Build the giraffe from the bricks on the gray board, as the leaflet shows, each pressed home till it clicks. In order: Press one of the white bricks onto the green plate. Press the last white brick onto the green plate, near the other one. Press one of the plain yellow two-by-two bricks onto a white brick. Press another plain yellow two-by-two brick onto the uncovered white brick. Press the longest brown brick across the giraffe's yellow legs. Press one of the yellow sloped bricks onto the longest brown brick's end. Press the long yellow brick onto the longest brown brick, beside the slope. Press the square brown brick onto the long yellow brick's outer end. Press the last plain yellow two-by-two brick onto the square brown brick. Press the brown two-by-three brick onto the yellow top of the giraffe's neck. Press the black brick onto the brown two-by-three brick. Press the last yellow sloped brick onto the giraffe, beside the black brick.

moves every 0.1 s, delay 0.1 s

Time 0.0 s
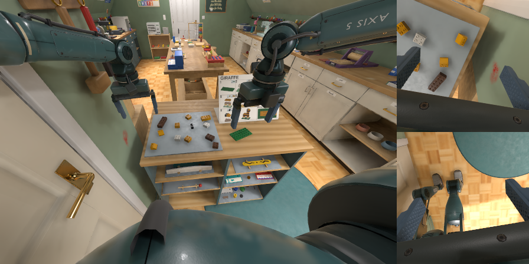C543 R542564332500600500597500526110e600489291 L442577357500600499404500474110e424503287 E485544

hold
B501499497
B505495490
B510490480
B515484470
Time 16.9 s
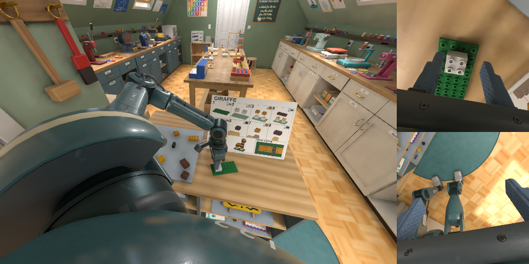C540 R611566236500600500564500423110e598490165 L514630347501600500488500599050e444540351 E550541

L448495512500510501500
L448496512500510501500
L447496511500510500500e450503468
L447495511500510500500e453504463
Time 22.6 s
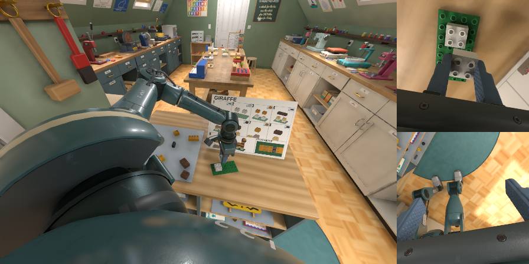C540 R611565236500600500564500423110e597489165 L530628349500600500488500599030e462539354 E550541

L525514496500496500500
L517516498
L508516499500499499500
L502510500
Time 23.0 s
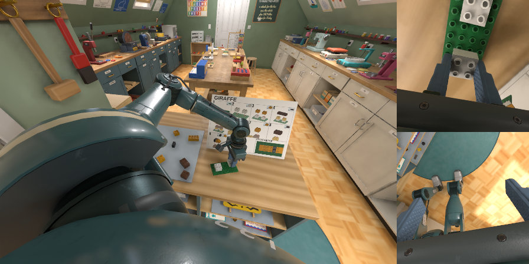C540 R611565236500600500564500423110e597489165 L540635347500600499483501598030e474544354 E550541

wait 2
L500500500
hold
L499501500
L497503500500500501500
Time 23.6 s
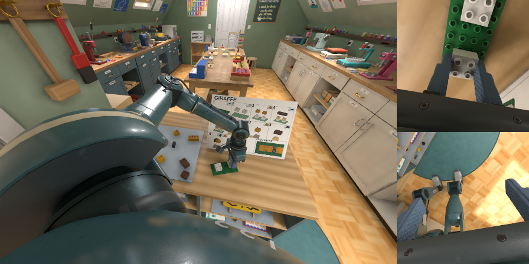C540 R611565236500600500564500423110e598489165 L540636347501600499483501598030e475544354 E550541

L497504500
L499504500
L500504501
L500505501
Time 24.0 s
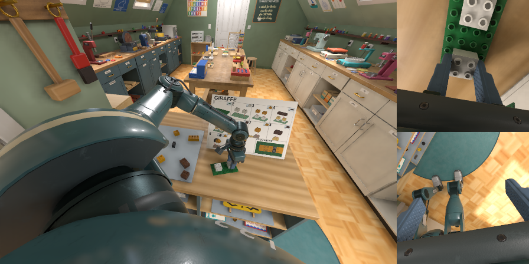C540 R611565236500600500564500423110e598489165 L539638348500600499483501598030e475545354 E550541

L500506500
L500508500
L500510500
L500513500
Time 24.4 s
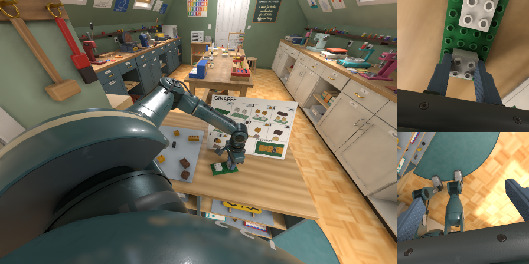C540 R611565236500600500564500423110e598489165 L540640348500600500482500598030e476546354 E550541

L500513500
hold
L500510500e502500500
L500504500
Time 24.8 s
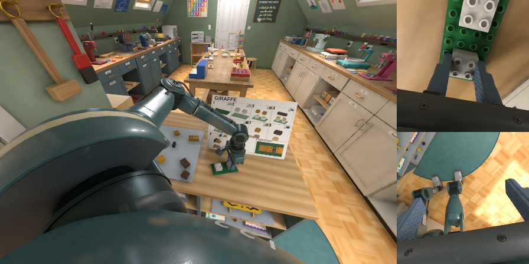C540 R611565236500600500564500423110e598489166 L540639348499600500482500598030e477545354 E550541

L500501500
L500500500
hold
hold
